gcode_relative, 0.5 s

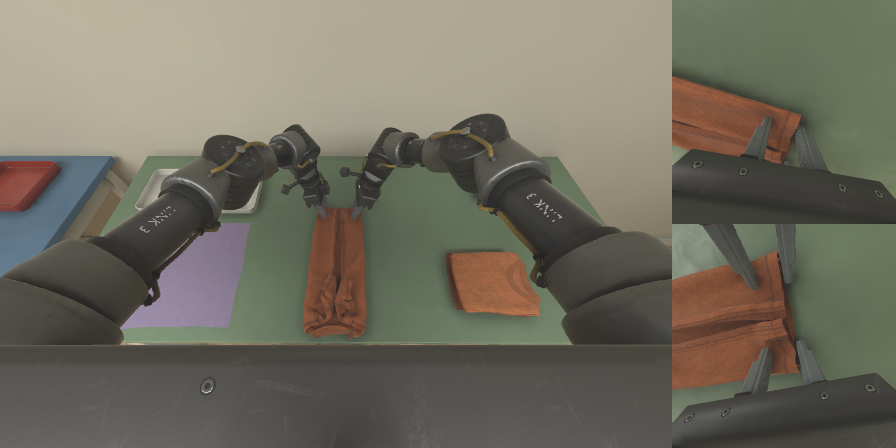R 611 -63 17, -10 31 -94, 99 -1 -11, 35. L 615 38 17, -13 -30 -95, 99 -8 -11, 34. Base. Head 0 57. Camera 119 0 695, 54 0 -84, 0 -100 0

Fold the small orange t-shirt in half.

T1 G91 G1 X-1.7 Y-0.1 Z0.3 A0.2 B-1.4 C-0.3 S26.7
T2 G91 G1 X-1.8 Y0.1 Z0.0 A-0.2 B-1.3 C0.6 S25.6
